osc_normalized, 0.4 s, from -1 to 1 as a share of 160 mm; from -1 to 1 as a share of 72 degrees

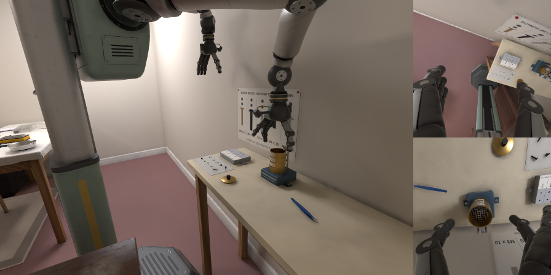R 477 -355 150, 0 0 -100, 27 96 0, 103, tips 0 -62 145, 23 103 129, 0 59 147, -23 102 130. L 568 108 427, 0 0 -100, 0 -100 0, 126, tips 0 76 145, 23 -74 147, 0 -74 147, -23 -74 147. Base. Camera -140 -724 385, 59 75 -29, 77 -63 -6

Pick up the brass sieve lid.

[-0.147, 0.131, 0.000, 0.000, 0.000, 0.000, -0.21, 0.000, 0.044, 0.002, 0.000, 0.000, 0.000, 0.000, -0.091, 0.000, 0.000, 0.000, 0.000, 0.000, 0.000, 0.000, 0.000, 0.000, 0.000, -1.00, 0.000, 0.000, 0.000, 0.000, 0.000, 0.000, 0.000, 0.000, 0.000, 0.000, 0.000, 0.000, 0.000, 0.000, 0.000]
